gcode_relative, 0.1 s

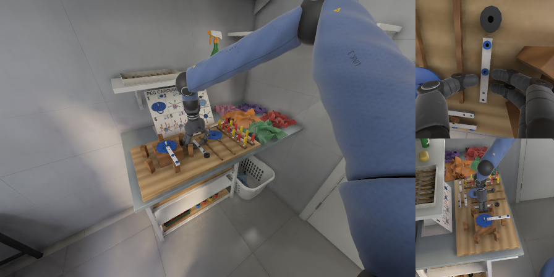R 764 -69 28, 3 -8 -100, -38 92 -9, 22, tips 0 -23 159, 15 22 160, -15 22 160. Base. Head -10 35. Camera 143 -18 515, 80 -14 -58, -17 -99 0

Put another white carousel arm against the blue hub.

G91 G1 X0.0 Y0.0 Z0.0 A0.0 B0.0 C0.0 S11.8
M100 (thumb) 0.0 3.5 0.0
M100 (index) 0.0 -2.5 0.0
M100 (middle) 0.0 -2.6 0.0
